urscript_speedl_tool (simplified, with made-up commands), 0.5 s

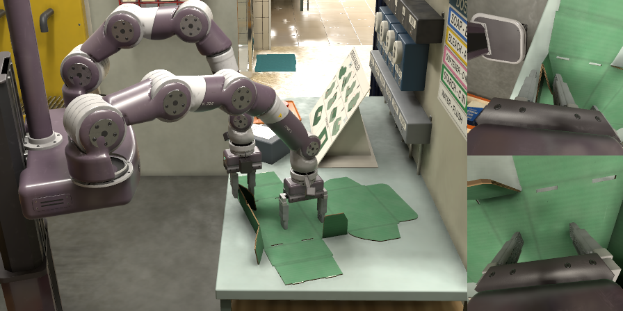R 156 894 1410, 0 100 0, -96 0 -27, 94. L 0 847 1490, -1 100 1, 97 0 24, 35. Base. Camera 909, -1 44 90, 100 3 0

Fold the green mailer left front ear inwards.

right: speedl(in_tool([0.000, 0.000, 0.000, 0.00, 0.00, 0.00]), a=5)
right: rq_move(0)
left: speedl(in_tool([-0.006, 0.006, -0.074, 0.00, 0.00, 0.00]), a=5)
left: rq_move(161)
set_base([0.000, 0.000, 0.000])
